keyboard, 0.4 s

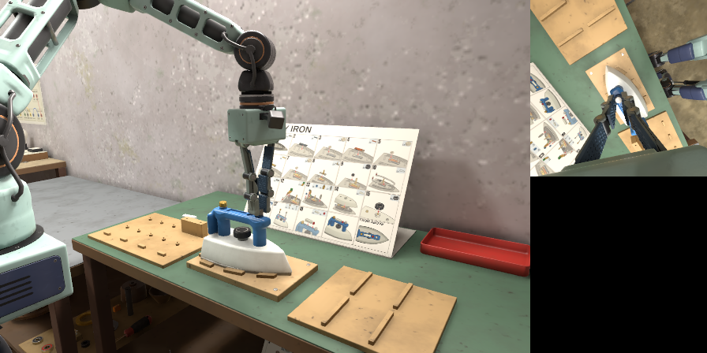R -16 217 694, 0 100 0, -78 0 -63, 13. Base. Camera 1204, 0 23 97, 100 2 0

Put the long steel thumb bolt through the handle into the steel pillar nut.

> d1 e48 x13
